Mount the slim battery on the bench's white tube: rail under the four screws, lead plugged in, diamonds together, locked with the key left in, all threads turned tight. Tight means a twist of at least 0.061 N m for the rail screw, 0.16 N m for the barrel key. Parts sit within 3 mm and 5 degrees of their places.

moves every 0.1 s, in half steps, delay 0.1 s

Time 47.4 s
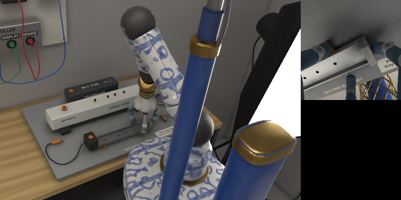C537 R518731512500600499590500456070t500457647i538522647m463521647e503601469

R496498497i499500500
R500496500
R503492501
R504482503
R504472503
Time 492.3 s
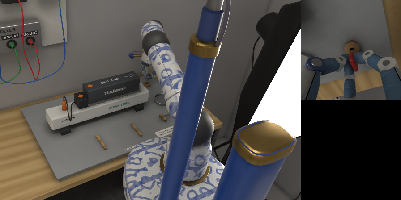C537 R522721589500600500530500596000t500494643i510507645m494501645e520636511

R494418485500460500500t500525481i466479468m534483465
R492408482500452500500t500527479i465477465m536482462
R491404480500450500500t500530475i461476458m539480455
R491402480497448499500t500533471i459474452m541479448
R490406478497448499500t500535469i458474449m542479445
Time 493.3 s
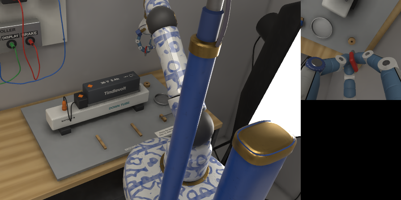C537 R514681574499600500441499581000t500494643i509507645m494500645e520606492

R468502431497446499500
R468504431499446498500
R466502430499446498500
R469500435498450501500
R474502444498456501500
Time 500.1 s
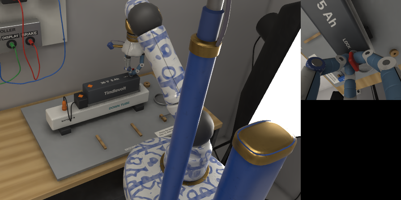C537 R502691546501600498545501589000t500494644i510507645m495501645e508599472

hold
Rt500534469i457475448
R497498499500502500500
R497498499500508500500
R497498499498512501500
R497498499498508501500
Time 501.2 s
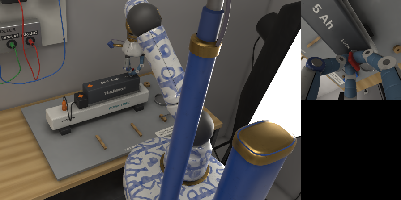C537 R502691546501600498553501585000t500494643i511506645m495502645e507599472

hold
hold
R496498500500508500500
R496498500500516500500
hold
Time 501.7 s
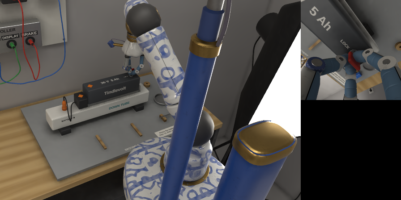C537 R502691546501600498560501580000t500494643i512505645m496502645e507599471

R496498500498504501500
hold
hold
R500500500
R500500500500500500500
hold
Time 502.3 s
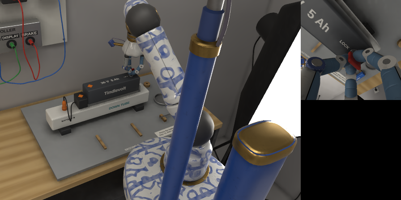C537 R502691546501600498564502577000t500494643i513505645m496502645e506599471

hold
R500500500500500500500
hold
Rt500533469m539478446
Rt500532469m538479446
Rt500531470i456477450m538479448
R496498500t500519482i465482468m528485468
Rt500496498i489496493m502501494
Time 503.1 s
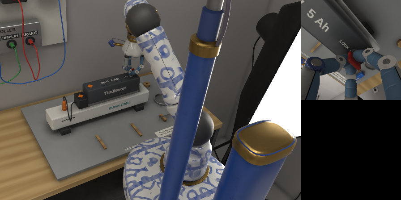C537 R502691546501600498563501577000t500494643i513505645m497502644e507599471

R494498501498504501500t500480503i507507501m482513503
R494498501498510501500t500478504i509509502m481515504
R496498500500514500500t500479505i510510503m483512505
R500500500500516500500t500493502i506504502m492504502
R500500500500518500500t500501500i501501500
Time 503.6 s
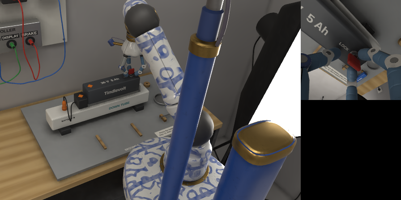C537 R501691546500600498569501572039t500469646i522513647m478515647e506600471

R500500500500518500500t500504500i499499500m500499500
R500500500500514500500t500504500
R500498500500510500500m501499500
R500496500500506500500
R500496500500504500500
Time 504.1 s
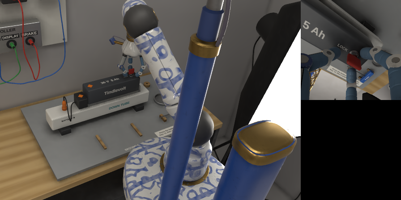C537 R501691546500600498578502562036t500474647i522513647m478514647e505600471

R500492500m500499500
R500486500t500501500m501498499
R500478500
R501470497
R503468494505502504500
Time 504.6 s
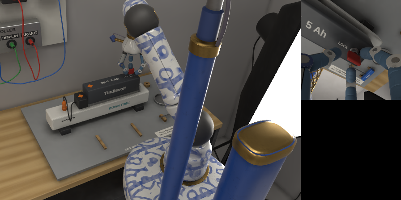C537 R501687546500600498579502561034t500475647i522513647m478512647e506599470

R508466489511502508500t500497500i503501500m497502500
R514466483519500510500t500491500i508504500m492505500
R515470478524500514500t500486500i512507500m488507500
R518472474528500517500t500486500i513507500m487507500
R518470474529500519500m491505500
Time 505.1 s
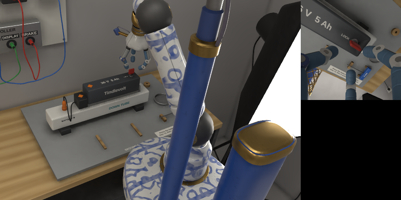C537 R503679543492599511579500561050t500466647i528516647m472516646e515589460

R519470471529500519500
R521472472528500517500
R521478472525500516500
R516480475526500518500
R512476477527500519500
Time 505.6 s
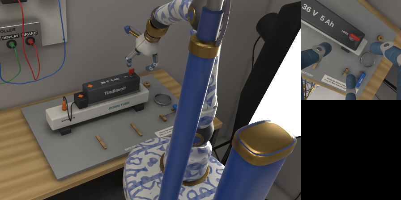C537 R509671535474589538580497560069t500457647i537521647m463521646e560578445

R512470480525500516500e590512460
R509478484519500510500e550508466
R507490492513500507500e524506478
R503496496
hold
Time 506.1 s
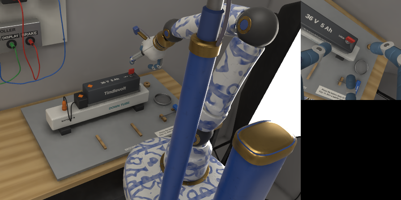C537 R511665531464576554580496560069t500457647i537521647m463521646e574581437

hold
hold
hold
hold
hold
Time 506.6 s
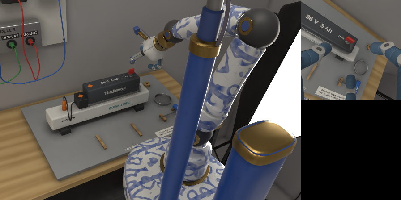C537 R511665531464576554580496560069t500457647i537521647m463521646e574581437

hold
hold
hold
hold
hold
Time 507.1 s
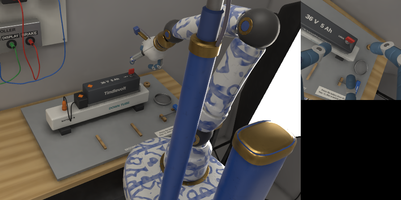C537 R511665531464576554580496560069t500457647i537521647m463521646e574581437

done
